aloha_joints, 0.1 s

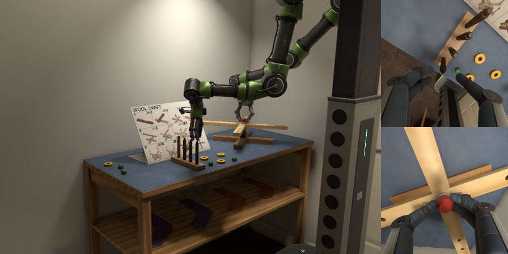R joints -15 36 38 -5 -109 -7, 587 -94 941, 9 2 -100, 93 37 9, 23, tips 0 -22 145, 12 18 145, -12 19 146. L joints 46 2 91 39 -102 80, 389 444 959, 0 -1 -100, 51 -86 0, 43, tips 0 31 146, 12 -30 147, -12 -30 146. Torso joints 838. Base. Camera -816 1487 1351, 75 -62 -21, -64 -77 0
[0.808, 0.031, 1.581, 0.689, -1.777, 1.389, 0.34, 0.000, 0.031, 0.146, 0.012, -0.030, 0.147, -0.012, -0.030, 0.146, -0.261, 0.630, 0.667, -0.079, -1.899, -0.114, 0.19, 0.000, -0.022, 0.145, 0.012, 0.018, 0.145, -0.012, 0.019, 0.146, 0.838, 0.000, 0.000, 0.000]

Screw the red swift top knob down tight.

[0.807, 0.031, 1.581, 0.689, -1.778, 1.390, 0.34, 0.000, 0.031, 0.146, 0.012, -0.030, 0.147, -0.012, -0.030, 0.147, -0.196, 0.608, 0.703, 0.301, -1.848, 0.532, 0.07, 0.000, -0.013, 0.142, 0.012, 0.015, 0.144, -0.012, 0.015, 0.145, 0.838, 0.000, 0.000, 0.000]
